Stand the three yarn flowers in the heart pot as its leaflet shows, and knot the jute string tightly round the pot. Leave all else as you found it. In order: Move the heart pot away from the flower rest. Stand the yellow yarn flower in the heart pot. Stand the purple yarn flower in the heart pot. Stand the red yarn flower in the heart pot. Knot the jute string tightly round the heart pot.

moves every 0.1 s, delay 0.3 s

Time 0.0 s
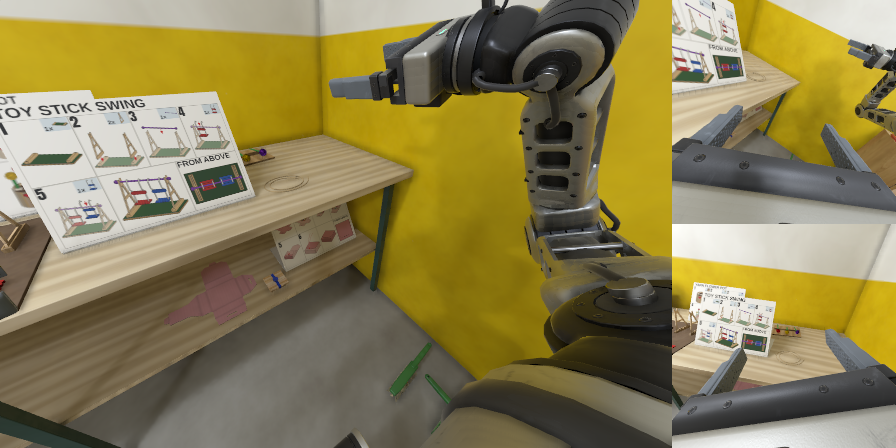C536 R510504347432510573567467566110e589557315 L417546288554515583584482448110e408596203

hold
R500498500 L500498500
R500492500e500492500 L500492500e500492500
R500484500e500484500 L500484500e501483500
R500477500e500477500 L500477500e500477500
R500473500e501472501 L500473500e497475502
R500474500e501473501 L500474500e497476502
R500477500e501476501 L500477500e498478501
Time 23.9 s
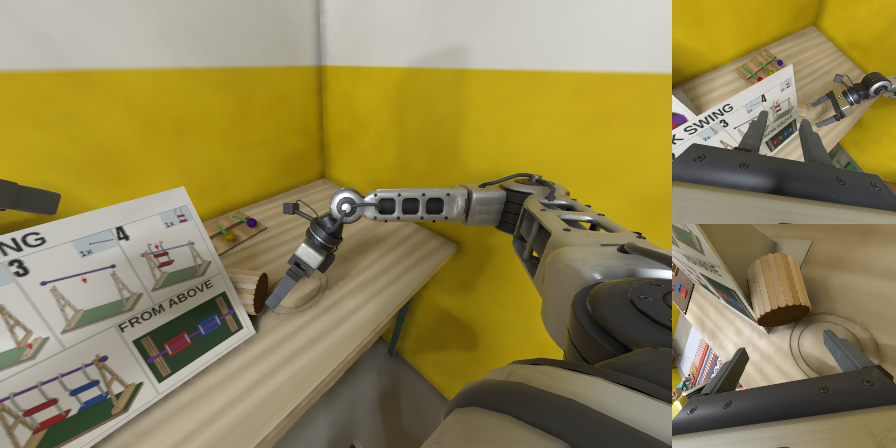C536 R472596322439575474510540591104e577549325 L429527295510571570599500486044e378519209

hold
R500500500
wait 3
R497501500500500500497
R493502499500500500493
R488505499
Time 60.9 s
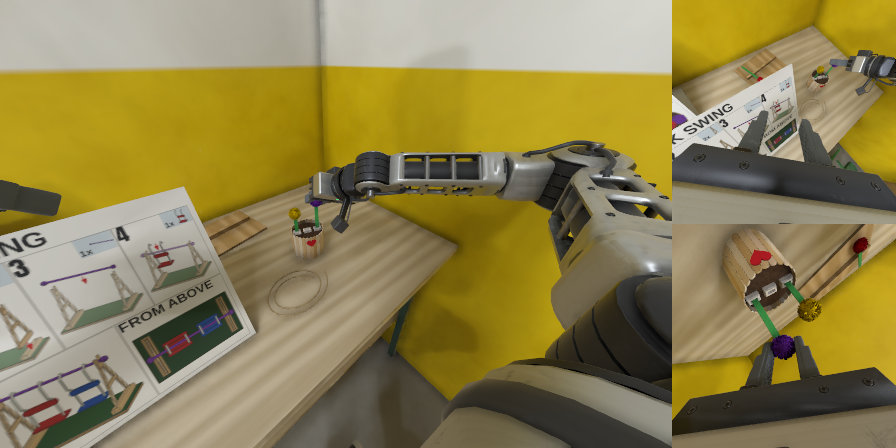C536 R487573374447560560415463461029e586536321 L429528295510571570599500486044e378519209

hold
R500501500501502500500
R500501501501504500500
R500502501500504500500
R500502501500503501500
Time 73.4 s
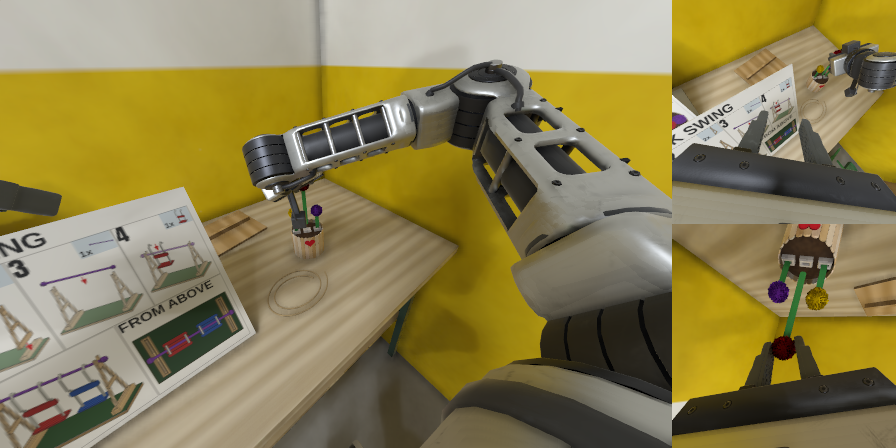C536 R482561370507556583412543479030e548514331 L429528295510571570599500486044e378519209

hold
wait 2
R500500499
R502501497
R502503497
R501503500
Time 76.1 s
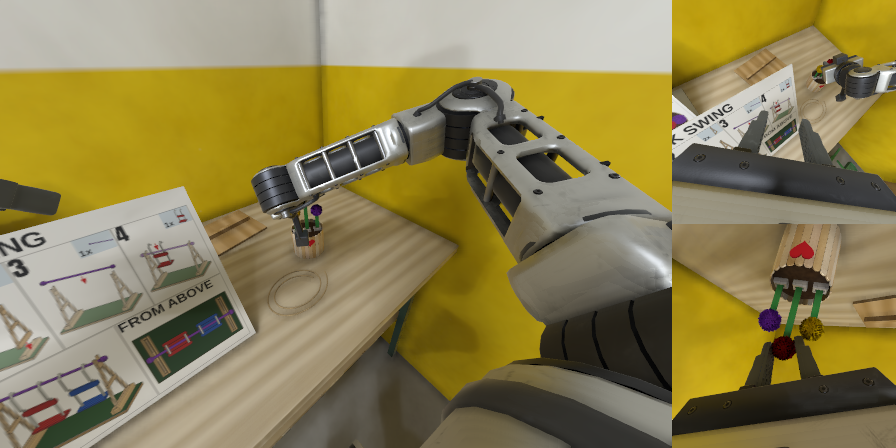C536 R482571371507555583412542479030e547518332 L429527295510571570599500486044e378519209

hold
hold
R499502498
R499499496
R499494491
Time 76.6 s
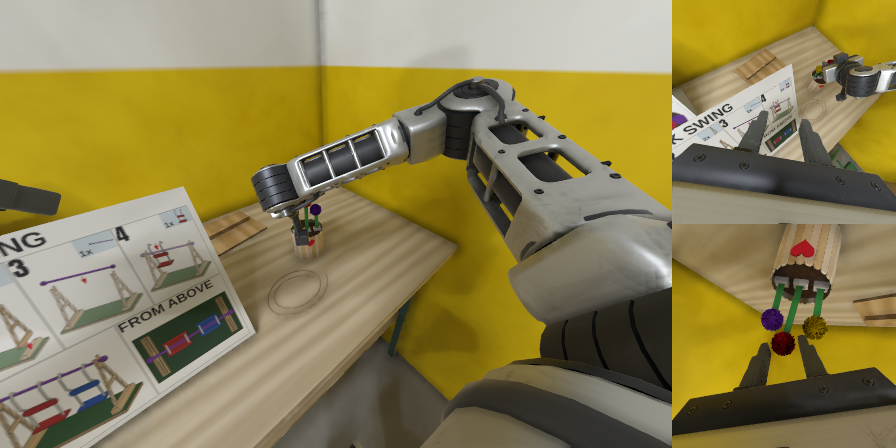C536 R482571371507556583412542479039e547518332 L429527295510571570599500486044e378519210

R498485486
R499476481
R499467478
R500473478496501500500
R503497481486502501500
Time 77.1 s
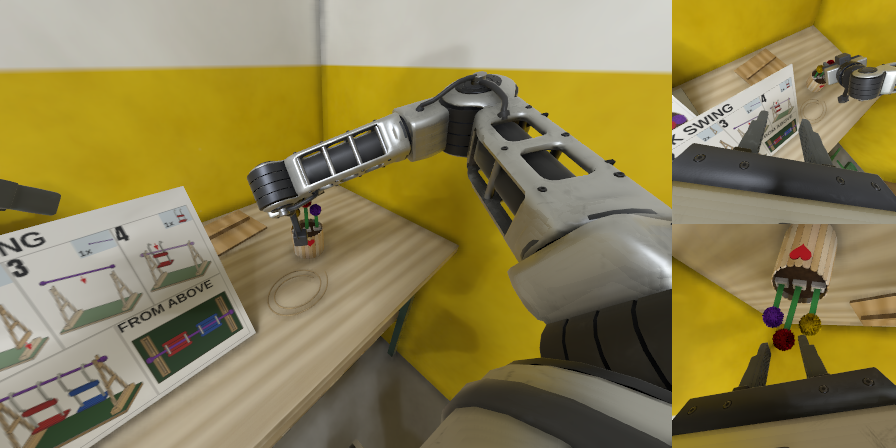C536 R482568368507556583412542479040e547516331 L429527295510571570599500486044e378519209

R508522484475503503492
R516537484467505504500
R521541482464506504491
R523542480462505504500
R521544480464505504500
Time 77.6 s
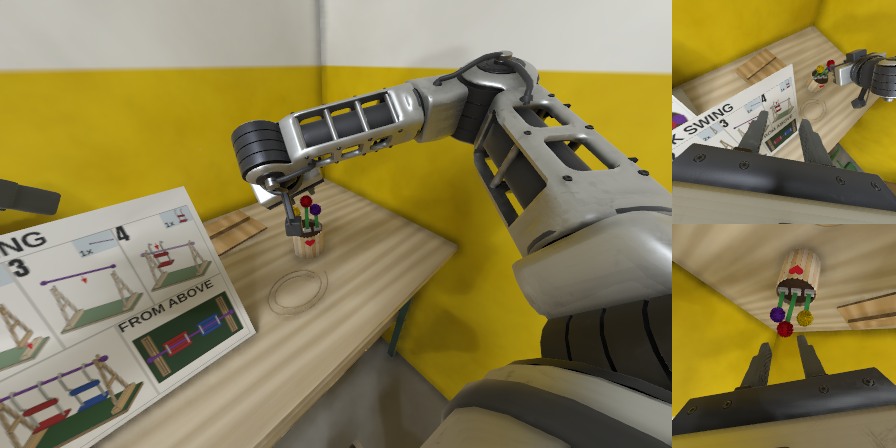C536 R483563357507571570410535473032e550513330 L429527295510571570599500486044e379519209

R517550483468504503500
R511552487474503502500
R506545492482503502500
R502533496490502501500
R501519499
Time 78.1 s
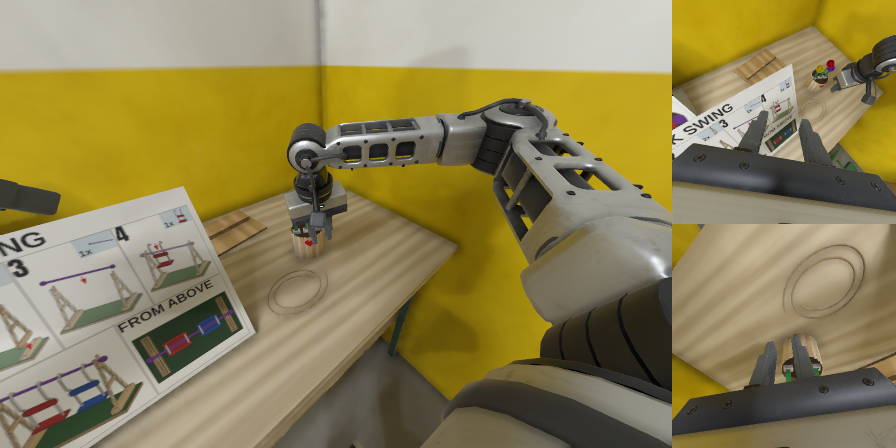C536 R493586347504599512406508467023e562526331 L429527295510571570599500486044e378519209

R500509500499500500500
hold
hold
hold
R500503499500500500497
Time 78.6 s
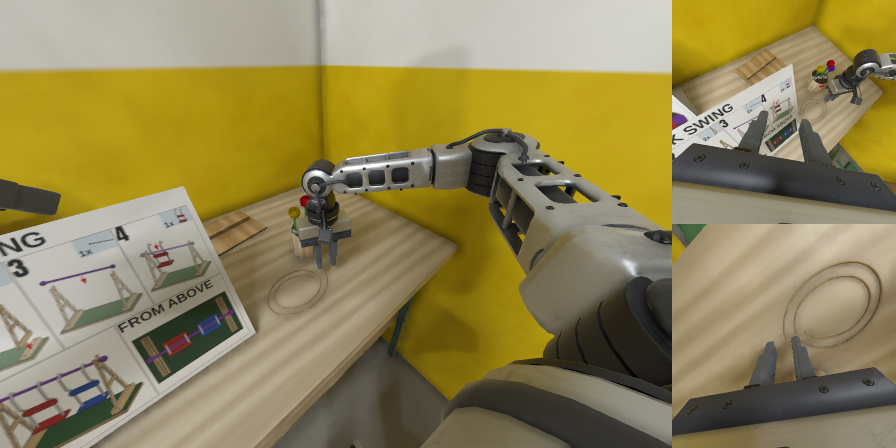C536 R495602345502600494405500469023e563534332 L429527295510571570599500486044e379519209

R500508499500501500491
R501514499e499503501
R501517499500502500500e499504500
R501516499e500504500
R500512500
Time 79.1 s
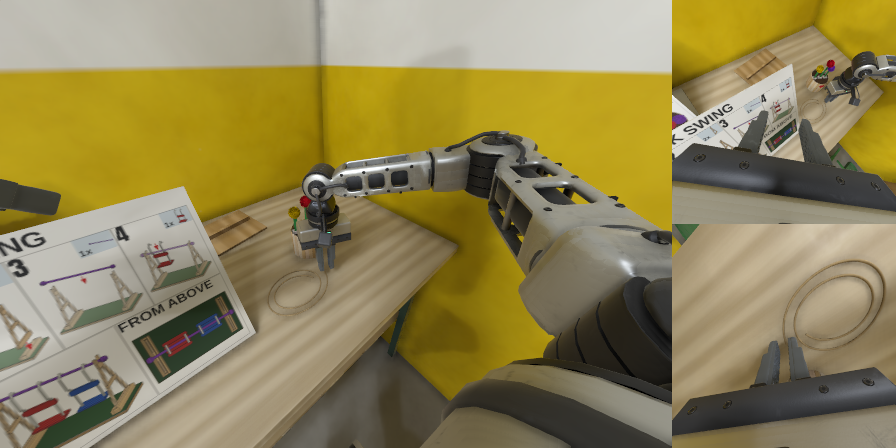C536 R495604344502600493405500470014e563535332 L429527295510571570599500486044e378519209

R500508500
R500505500
hold
R500505500500500500487
hold
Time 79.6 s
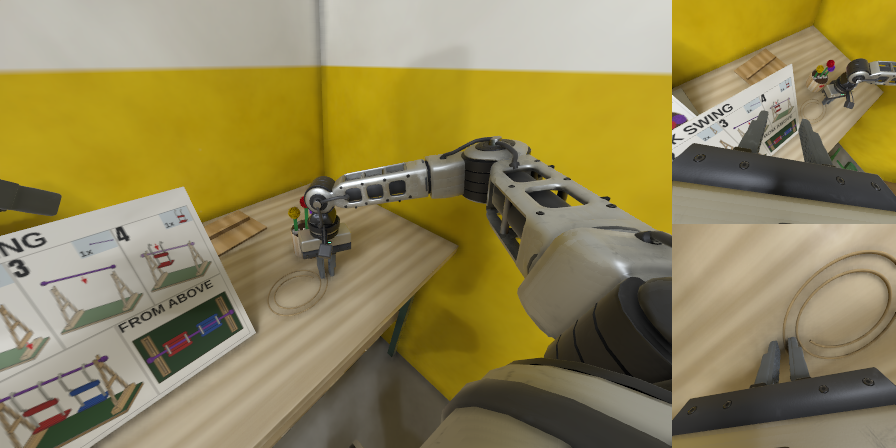C536 R495610344502600494404500471014e562537332 L429528295510571570599500486044e378519210

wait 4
R501504500
R501498500
R501492499
R500485500
R500484500
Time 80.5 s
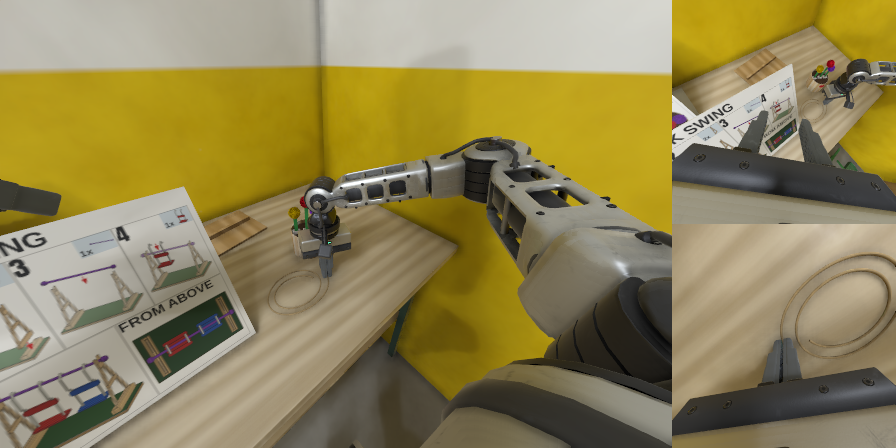C536 R495610344502600494404500471001e562537332 L429528295510571570599500486044e378519210

R500490500
hold
hold
hold
R500492500497503500500 L502505500500501500500
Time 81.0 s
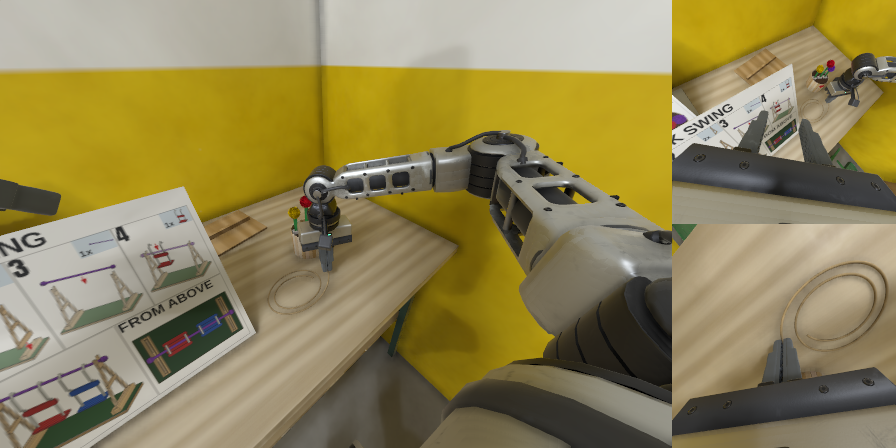C536 R495604344502600494404500471001e563534331 L429528295510571570599500486044e378519209

R499482500494508500500 L505512501501502500500
R499467500491515501500 L511524502502504499500
R499455499487520501500 L517532504502506499494
R499446500484524501500 L525534505502507499500
R498444500483525501500e502483498 L531531506502506499492
R498443499483525502500 L532526506502505500500
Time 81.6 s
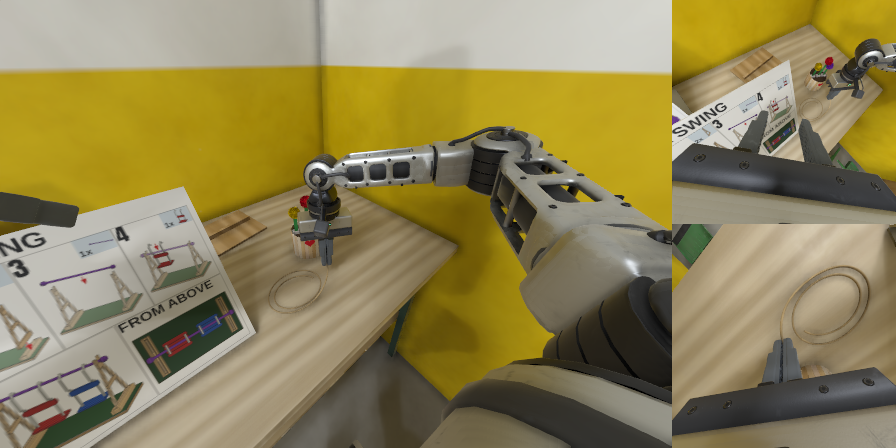C536 R495597344500599486401498483001e564532331 L432533295512570570598500483044e378522209

R498442499484525502500 L532522506501505500491
R498441499484525502500 L533522507501505499500
R497441498485525504500 L535522508502505499491e507508529
R497441498487526507500 L536522507502505499500e509508530
R497439499490526510500 L536522507502505499495e513509532
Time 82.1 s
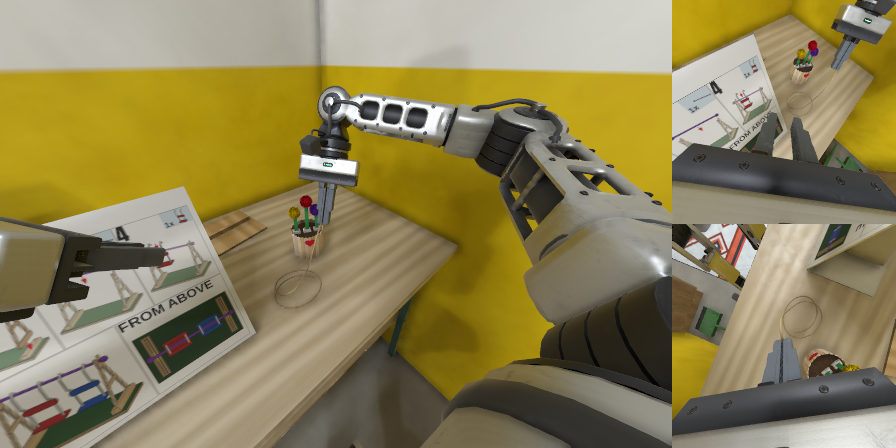C536 R494570344486592462403495525001e566525330 L445547298520568571596500473021e379527219

R497438499491526512500 L533522507501505500500e512513530
R497438498491526513500 L530522506501505500495e512515527
R498438498491527513500 L530526506502505499500e514521524
R498437499492527512500 L530531506502506499500e515524522
R499437500492526512500 L525535504502506499500e511527514
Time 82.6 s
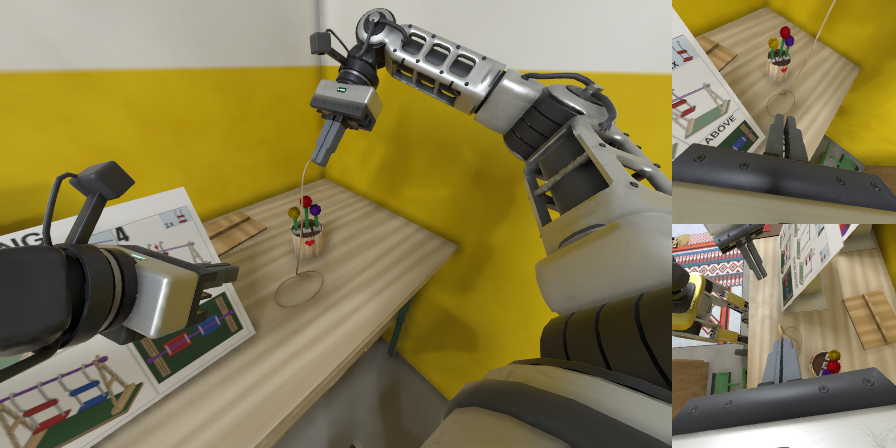C536 R493534343451576457430494571001e573519326 L466560302528565571593500463004e385533235

R499437501492526513500 L517535503502505499500
R500437502492526513500 L511527501502504499500
R501436502494524513500e507484490 L506517501501503500500
R502435504497521512500e502479490 L502508500
R502433505500518512500 L500502500500501500500
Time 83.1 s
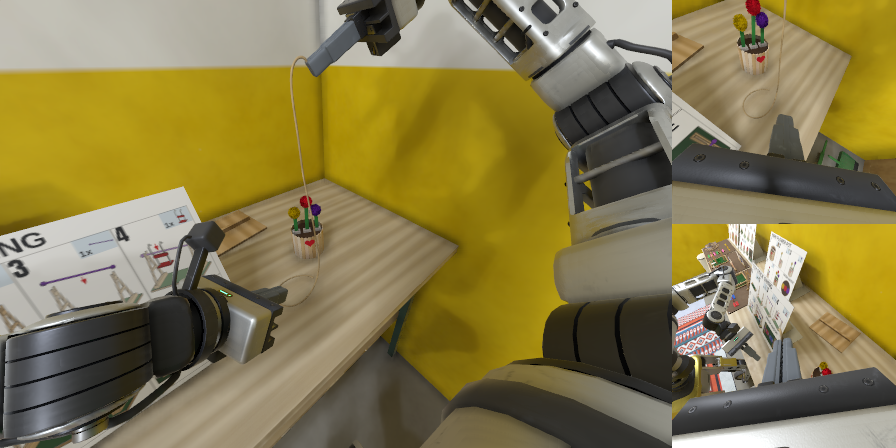C536 R492500343419555480473495596001e583514320 L479577305536562569589500454000e391546244

R502432506501517512500
R502432506502517513500
R502436504502517513500
R502444501502517512500e493475487
R499461494501512508500e497481487
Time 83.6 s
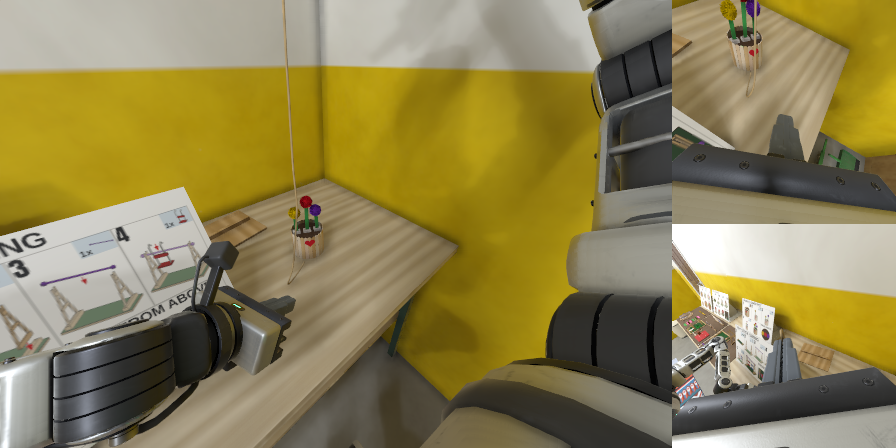C536 R493465345407535511511498599001e582503315 L481582305538562569587500451000e392549244

R497478487501506505500
R494493483500503502500
R493501480
R492505477
R493506478
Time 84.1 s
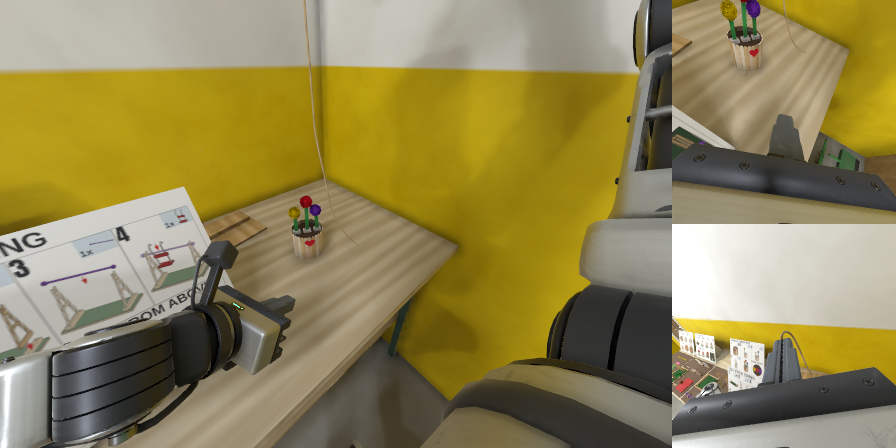C536 R493440343408518534535500594001e579492310 L481581305538562569587500451000e392549244

R495505483
R496504489
R498502495
hold
hold
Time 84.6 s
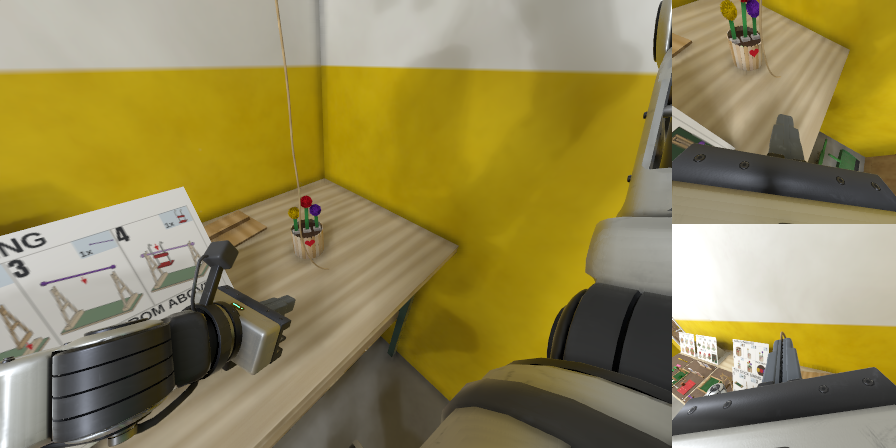C536 R489442333408517535536500593001e581492308 L481581305538562569587500451000e392549244

hold
hold
hold
hold
hold
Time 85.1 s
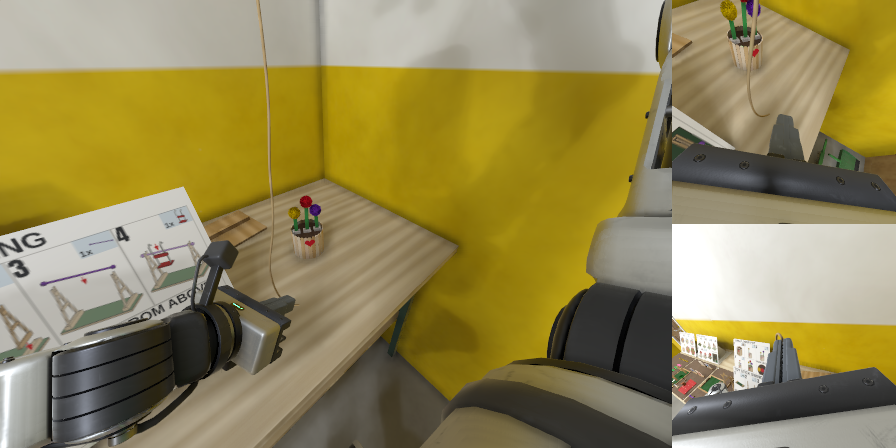C536 R489442331408518535536500593001e581492308 L481581305538562569587500451000e392549244

hold
hold
hold
hold
hold
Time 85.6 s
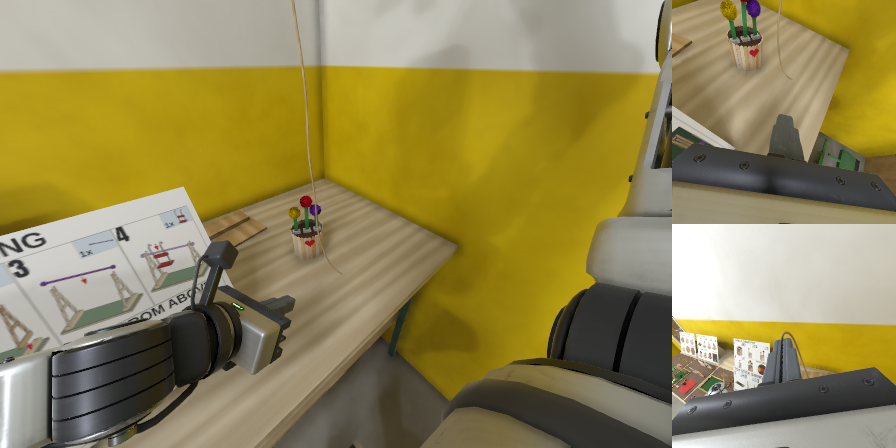C536 R489442331408518535536500593001e581492308 L481581305538562569587500451000e392549244

hold
hold
hold
hold
hold
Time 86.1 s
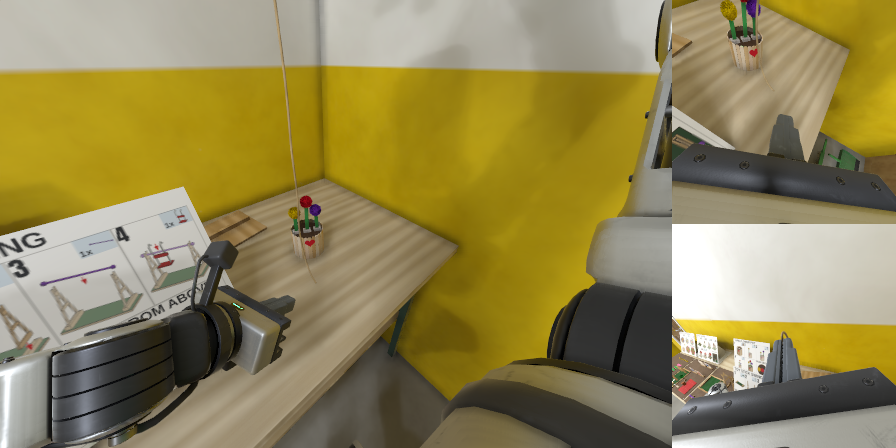C536 R489442331408518535536500593001e581492308 L481581305538562569587500451000e392549244

hold
hold
hold
hold
hold
